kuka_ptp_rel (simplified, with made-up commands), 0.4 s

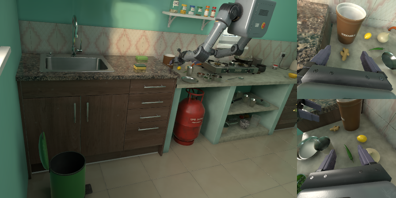R joints 17 -3 27 60 -75 -43 158, 531 -126 922, 35 74 -58, 91 -42 0, 68. L joints 0 29 -32 94 -4 -24 -152, 523 158 929, 75 -32 -58, -39 -92 0, 94. Torso joints 616. Base. Camera -931 1722 1481, 68 -60 -41, -61 -78 13

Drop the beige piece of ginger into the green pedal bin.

R: PTP_REL {A1 -0.07, A2 -0.30, A3 0.42, A4 1.25, A5 -1.15, A6 -0.63, A7 1.28}
L: PTP_REL {A1 -0.09, A2 0.32, A3 0.09, A4 0.98, A5 -0.15, A6 -0.72, A7 0.30}
SET_torso({t1 -35.1})
